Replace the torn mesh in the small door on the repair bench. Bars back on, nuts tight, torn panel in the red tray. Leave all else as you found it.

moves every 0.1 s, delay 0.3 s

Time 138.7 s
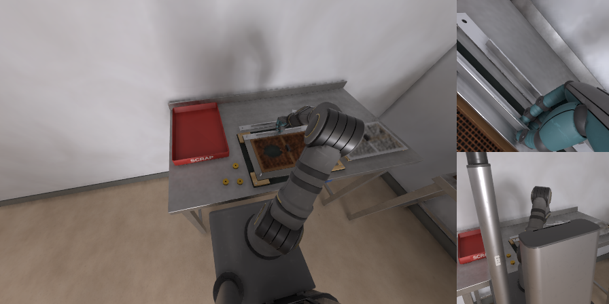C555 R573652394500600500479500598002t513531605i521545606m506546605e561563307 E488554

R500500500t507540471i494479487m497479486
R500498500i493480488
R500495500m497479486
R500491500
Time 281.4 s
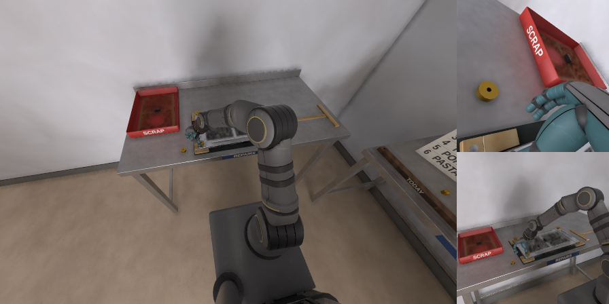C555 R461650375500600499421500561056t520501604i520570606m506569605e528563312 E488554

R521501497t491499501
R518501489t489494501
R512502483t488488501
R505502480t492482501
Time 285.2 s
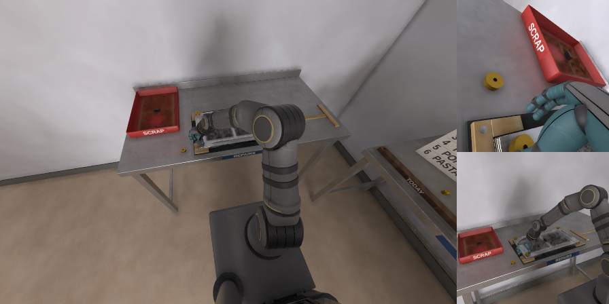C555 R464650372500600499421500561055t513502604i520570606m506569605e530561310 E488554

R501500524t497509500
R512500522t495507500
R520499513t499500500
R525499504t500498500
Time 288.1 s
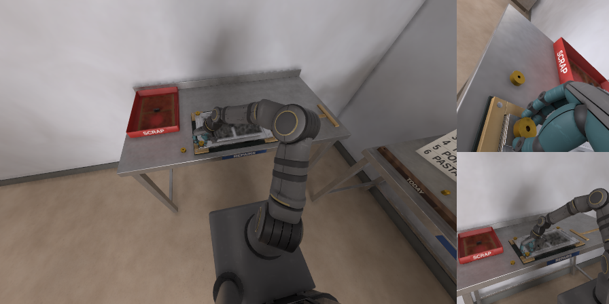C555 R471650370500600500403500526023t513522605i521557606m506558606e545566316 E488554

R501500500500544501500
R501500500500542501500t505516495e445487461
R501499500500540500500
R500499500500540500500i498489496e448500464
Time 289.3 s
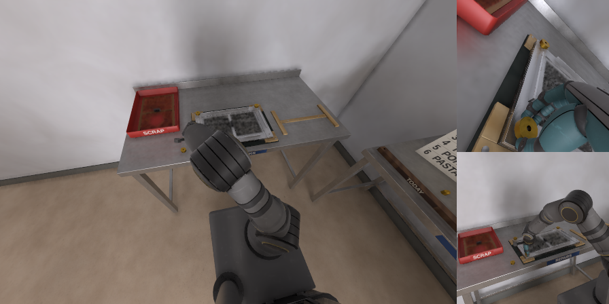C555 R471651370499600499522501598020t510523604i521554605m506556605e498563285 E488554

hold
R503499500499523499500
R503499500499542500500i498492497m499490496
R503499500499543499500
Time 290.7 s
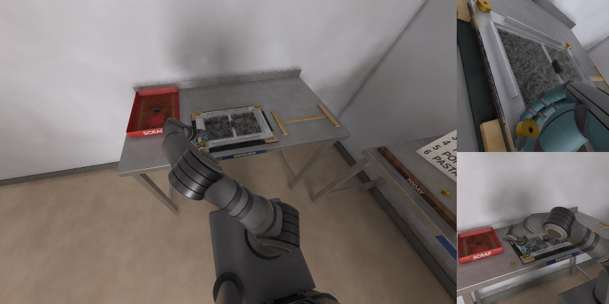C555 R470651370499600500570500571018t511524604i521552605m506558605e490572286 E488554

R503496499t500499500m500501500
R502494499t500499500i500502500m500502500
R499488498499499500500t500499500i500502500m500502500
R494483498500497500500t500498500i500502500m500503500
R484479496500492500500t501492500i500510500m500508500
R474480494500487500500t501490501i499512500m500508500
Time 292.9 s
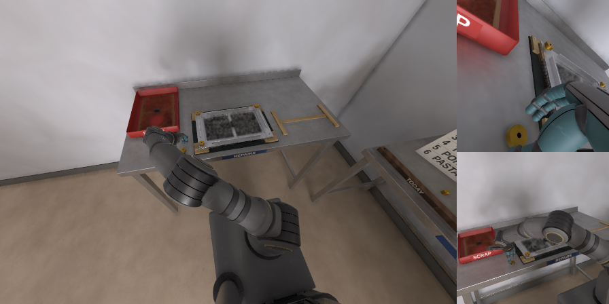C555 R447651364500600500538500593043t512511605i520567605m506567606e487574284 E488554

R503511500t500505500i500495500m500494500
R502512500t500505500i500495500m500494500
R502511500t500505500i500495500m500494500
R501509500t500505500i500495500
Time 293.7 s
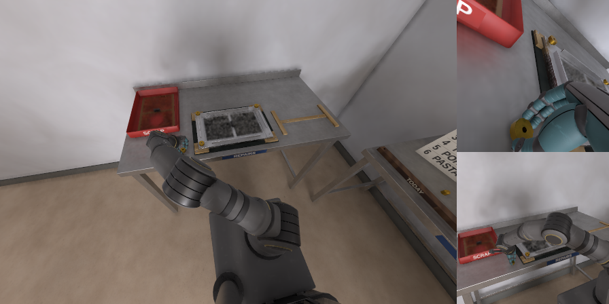C555 R448656364500600500538500593022t512521605i520556606m506554606e486576284 E488554

R501499501t501512497
R501496501m500495498
R501491501i499495499
R501484501t501510498
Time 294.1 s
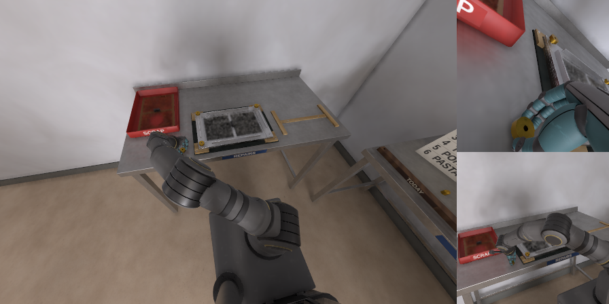C555 R447657364500600500538500592020t513522604i520556605m505553605e486576284 E488554

R505477501500499500500
R511471502500497500500
R523470505500495500500
R536471508500493500500t501512497i499494498m500494498
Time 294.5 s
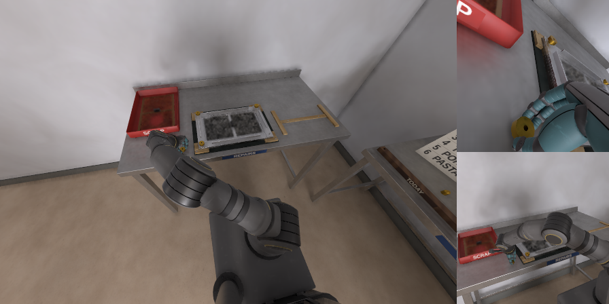C555 R448654364500600500538500592020t513522604i520556605m505553605e487574284 E488554

R549478511500490500500
R560486513500488500500
R566493514500486500500
R569497514499485500500
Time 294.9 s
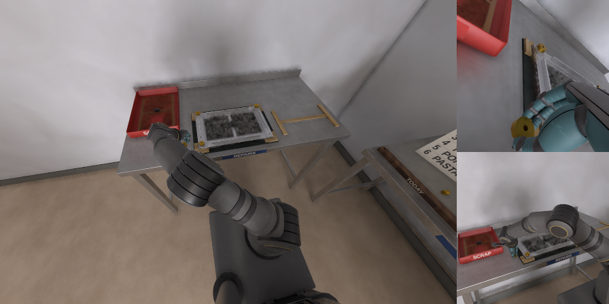C555 R455644366500600500533500595020t513522604i520555605m505553605e495565282 E488554

R570499515499485500500
R571500515500485500500
R571500515500485500500
R571500515500485500500
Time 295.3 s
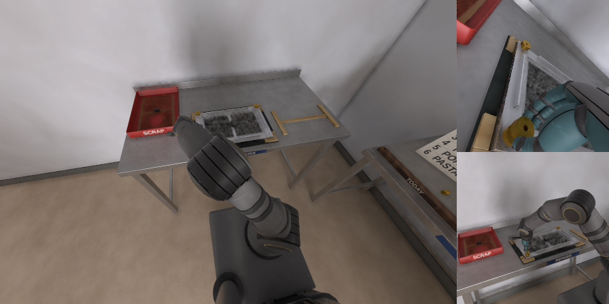C555 R476642370499600500517500598019t513522604i519555605m505553605e507556284 E488554

R570500515500486500500
R569499515500486500500
R569499515500486499500e543496512
R570499515500486499500e541499512
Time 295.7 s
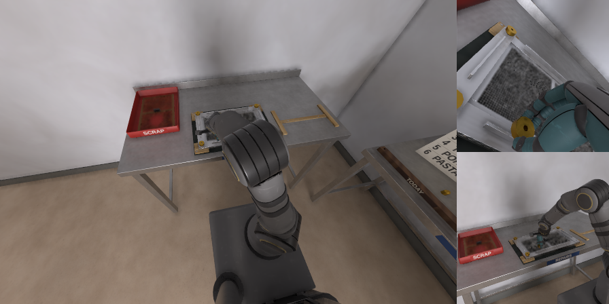C555 R498642375499600499501501600019t513522604i519555605m505553605e522551288 E488554

R570499515500485499500e539502513
R570498516501485500500e539504514
R571499516501484501500e538507515
R571501516501485501500e537510518
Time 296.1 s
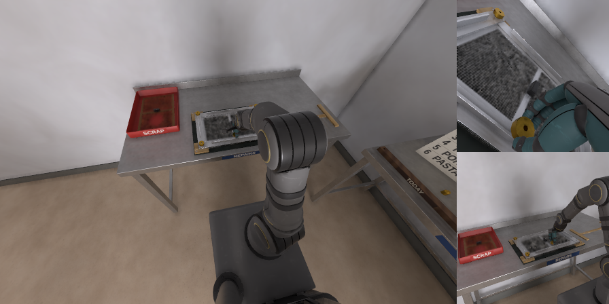C555 R520642380500600499485501599019t513522604i519555605m505553605e535550292 E488554

R568505515501485500500
R561508513501487500500
R550511510501489500500
R536512507500493500500
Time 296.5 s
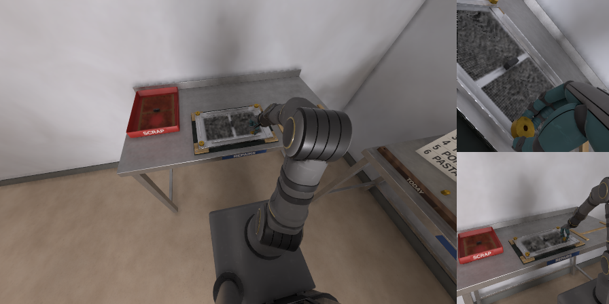C555 R542642385499600499469500595019t513522604i519555605m505553605e547553298 E488554

R523510504500496500500t500512497
R512506502500498499500
hold
hold
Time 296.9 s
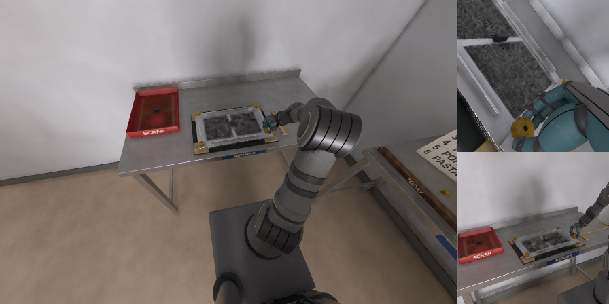C555 R557646389499600500458500591019t513522604i519555605m505553605e555558303 E488554

hold
R500501501
R500502501
R500504501
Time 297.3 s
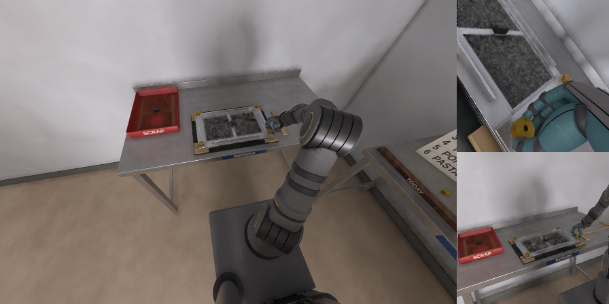C555 R559647389500600500456500590019t512522604i519555605m505553605e555558303 E488554

R500505501
R500506501
R500505500500503500500
R500503500500522500500
R499502499499543500500
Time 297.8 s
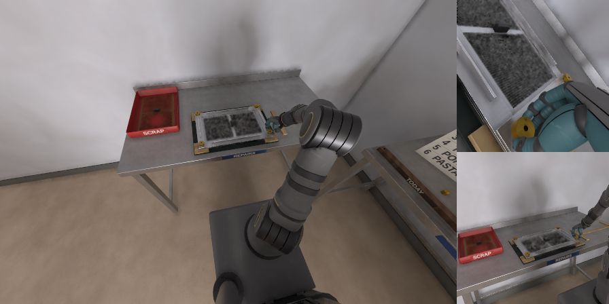C555 R559648389500600500457500590019t512522604i519555605m505553605e556559304 E488554

R499501499499554500500
R499501499500553500500
R499501499501548500500e440500504
R499501499500546500500
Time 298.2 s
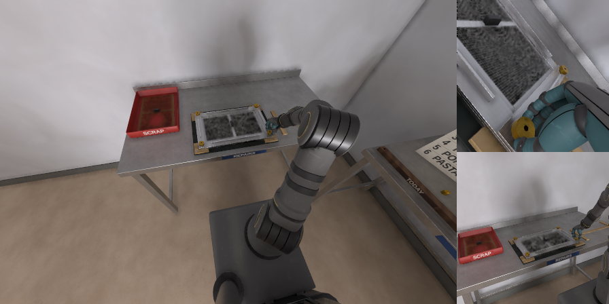C555 R559650389500600499482501598019t511522604i519555605m505553605e549556303 E488554

R499501499500547500500e425518510
R499500500500549499500
R499499500500540498500t503511497i500494499m500492497
hold
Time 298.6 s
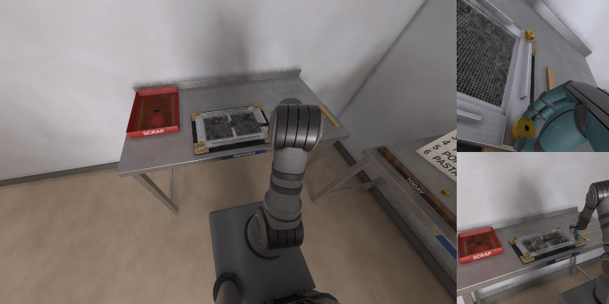C555 R559650389498600499536501593019t511523604i520556605m505554605e529557305 E488554

R499499501
R499500501500503499500
hold
Rt504512497
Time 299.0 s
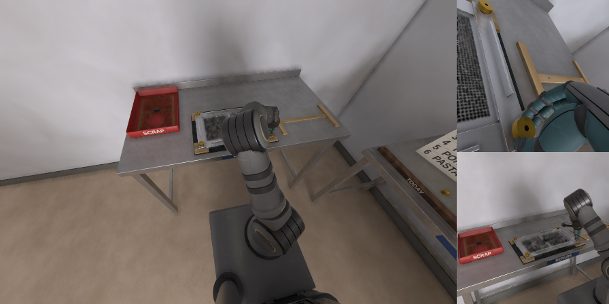C555 R560649389499600500570501572019t511523604i520555605m506554605e513565307 E488554

R499500501500500500500
Rt503508498i499497499m499495498
R500501504t501502500i500499500m500499500
R501501509t500499500i500501500m500501500
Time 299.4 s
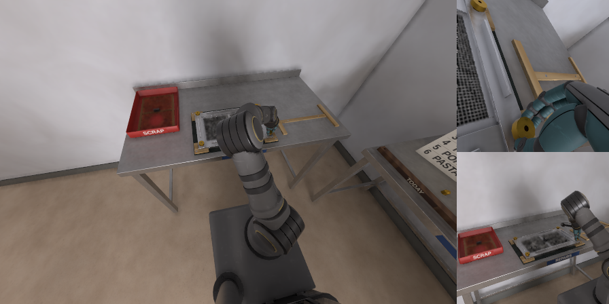C555 R560649389500600500571500570019t511522604i520555605m506554605e512565307 E488554

R503501516t500499500i500502500m501502500
R506501522t501499500i500503500m500503500
R512501524t502501500i500503500m500503500
R518501521t504502499i500507500m500508500
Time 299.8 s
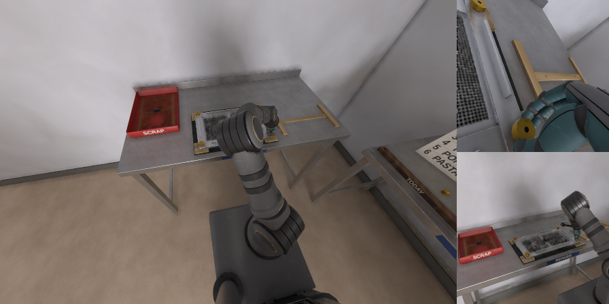C555 R560649390500600500571500570023t509519605i520555605m506554605e512566309 E488554

R523502515t503501499i500512500m500513500
R526502506t500503499
R522501495
R516500487t493502500
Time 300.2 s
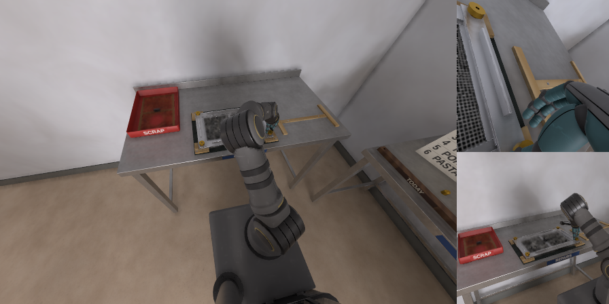C555 R563649397500600500571500570041t515507605i520561605m506560605e516569314 E488554

R507500481t491500500
R498501481t491496500
R489501484t493494500
R483501490t496492500
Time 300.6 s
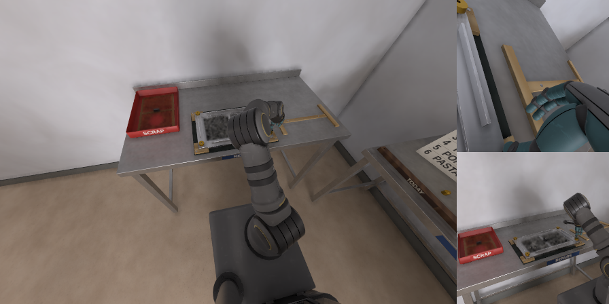C555 R569649396500600500572500570043t517514604i520569605m506569605e518568313 E488554

R481501498t499491500
R482501505t502491500
R487501513t505493500
R494500517t507496501
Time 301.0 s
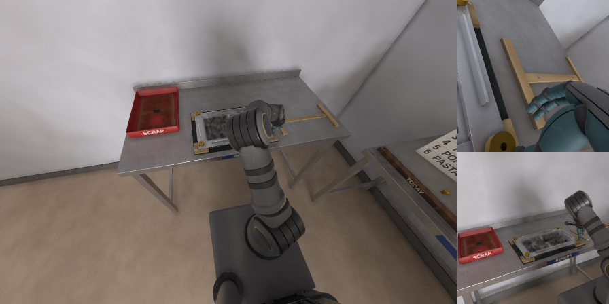C555 R566650392500600500571500570045t507512604i520569605m506569605e516566310 E488554

R502500519t509500501
R510500517t510504501
R517501512t507508501
R520501504t503510500
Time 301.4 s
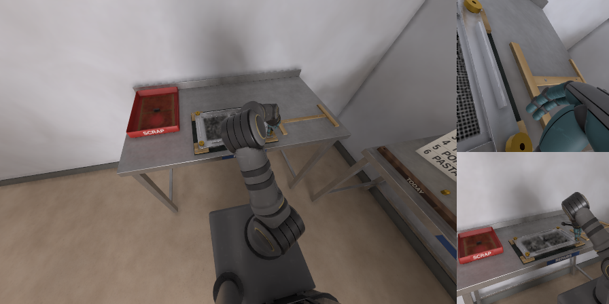C555 R562650395500600500571500571057t507500604i520569605m506569605e515568312 E488554

R519501495t499511500
R515500488t495511500
R508501482
R500501480t492502500
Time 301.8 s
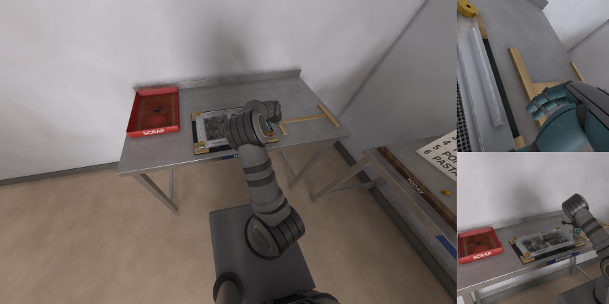C555 R566650398500600500571500570053t522504604i520569605m506569605e518569315 E488554

R491501482t490498500
R485502487t491493500
R481501496t493489501
R481502504t497486501
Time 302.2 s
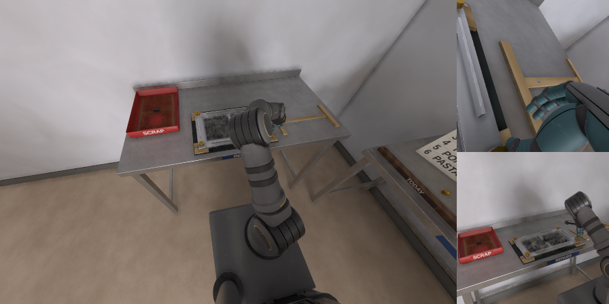C555 R568650394500600500571500570038t517519603i520569605m506569605e518566312 E488554

R485501512t502487501
R491501517t507489501
R500501519t510495501
R508500518t512501501
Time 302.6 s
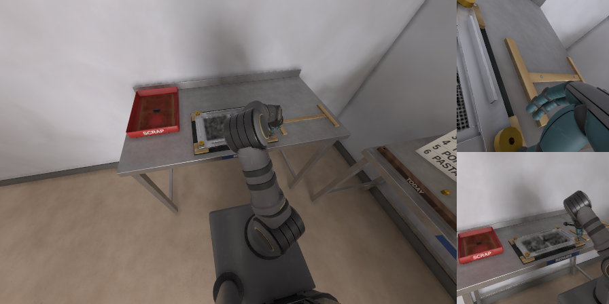C555 R564650392500600500571500570046t503510603i520569605m506569605e515566311 E488554

R516500513t511506501
R520501506t506510501
R520501497t501512500
R516500489t496512500
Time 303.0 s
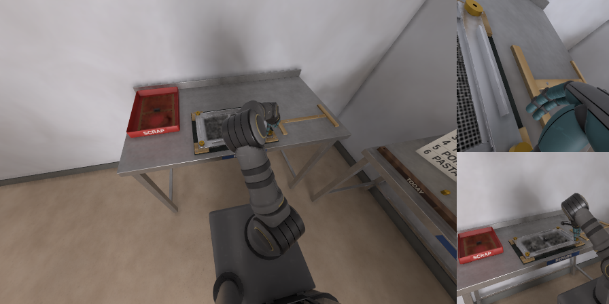C555 R563650397500600500571500570060t514497604i520569605m506569605e516569314 E488554

R510501483t491511500
R503501480t488507500
R493502481t487500500
R486502486t489495500
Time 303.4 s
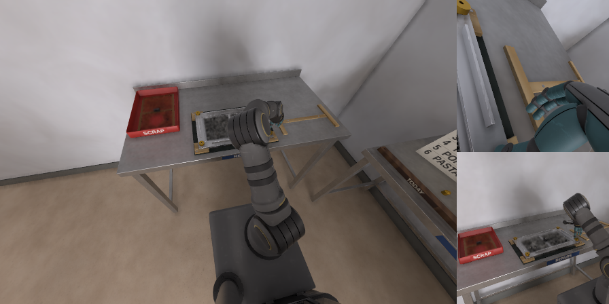C555 R568650397500600501572500570047t526510604i520569605m506569605e519568314 E488554

R481502494t492491501
R481502502t496488501
R484501510t500487501
R490501516t506488501
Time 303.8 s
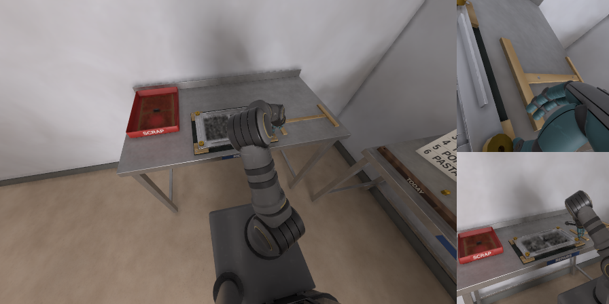C555 R567650392500600500571500570037t510520603i520569605m506569605e516566310 E488554

R498500520t510493501
R507501519t513499502
R515500515t513505501
R520501508t508510501
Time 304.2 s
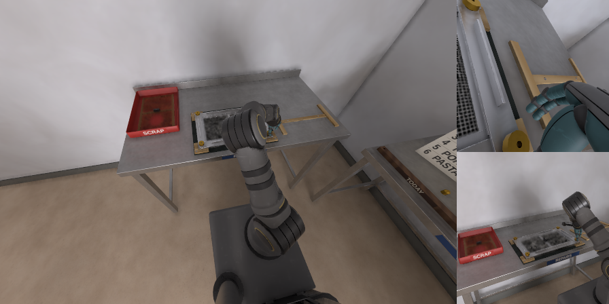C555 R562650394500600500571500571055t502502603i520569605m506569605e515568312 E488554

R520501498t502513501
R516501490t497513500
R511501484t493512500
R504501480t489508500
